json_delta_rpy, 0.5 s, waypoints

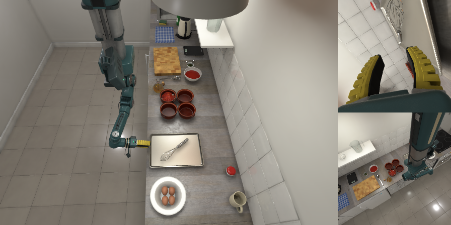R 312 157 118, -2 96 -27, -20 -27 -94, 48. Base. Camera 867 244 1298, -57 5 -82, 4 100 3

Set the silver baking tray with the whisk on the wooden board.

{"arm": {"position": {"x": 2.6, "y": -15.0, "z": -59.5}, "rotation": {"roll": 5.2, "pitch": -10.6, "yaw": 1.7}, "grip": 0.51}, "base": {"forward": 0.1, "left": 0.0, "turn_left": 0.0}}
